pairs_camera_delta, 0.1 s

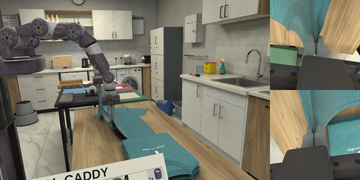R -130 146 1044, 3 97 23, 96 -9 28, 6. L -304 19 1619, 4 97 23, -96 10 -26, 6. Base. Camera 1346, -4 -97 -22

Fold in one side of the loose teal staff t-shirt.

R: position x=-2 y=-3 z=-1 grip=+1 | L: position x=-2 y=-3 z=+0 | base forward=+0 left=+0 turn_left=+0.0
